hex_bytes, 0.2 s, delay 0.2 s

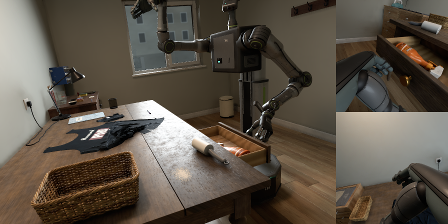R -101 -287 1260, 1 64 -77, -100 -4 -4, 114, tips 18 -13 147, 25 124 148, 5 125 149, -15 125 145, -33 123 122. L 429 503 1084, -70 71 3, 4 0 100, 99, tips 18 3 148, 25 -114 149, 5 -114 149, -15 -115 144, -32 -113 127. Camera 1172, -3 26 97, 99 12 0

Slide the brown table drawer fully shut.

8037FE8038008008000008008008008008008008008008008008008008008008008987B189B800800800221800800800800800800800800800800800800800800800
